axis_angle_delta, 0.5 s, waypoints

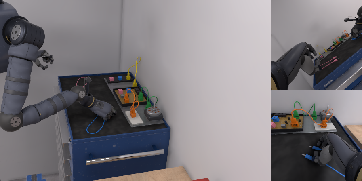R 391 -330 -2, 39 28 -87, 59 -81 0, 11, tips 17 28 107, 17 66 108, 6 44 74, -10 40 66, -21 39 60. L 367 114 123, 50 -55 -67, -45 50 -74, 8, tips 17 -30 106, 18 -64 108, 6 -43 74, -10 -40 66, -21 -39 60. Base. Camera -522 -1375 841, 65 61 -45, 70 -71 6

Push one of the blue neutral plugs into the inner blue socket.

right position: 0.0 0.0 0.0; rotation: -0.61 -0.69 -0.39 0.1; gripper: 0.5; thumb: 0.0 0.4 -0.1; index: 0.0 -0.5 0.0; middle: 0.0 0.0 -0.1; ring: 0.0 0.0 0.0; little: 0.0 0.0 -0.1
left position: 0.0 0.0 0.0; gripper: 0.9; thumb: 0.0 0.0 0.0; index: 0.0 0.0 0.0; middle: 0.0 0.0 0.0; ring: 0.0 0.0 0.0; little: 0.0 0.0 0.0
base: 0.0 0.0 0.0
